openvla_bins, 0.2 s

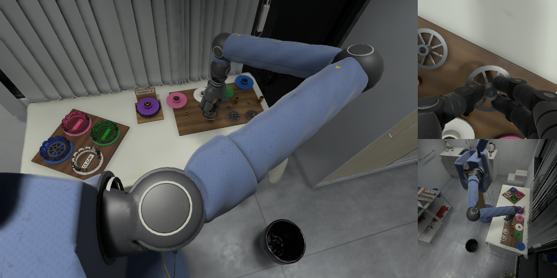R 12 -138 1148, -13 54 83, -78 46 -42, 10, tips 0 -16 177, 15 16 179, -15 17 178. Base. Camera 1908, 7 -51 -86

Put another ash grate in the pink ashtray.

92 126 119 128 128 128 0 128 128 128 128 128 128 128 128 128 128 128 128
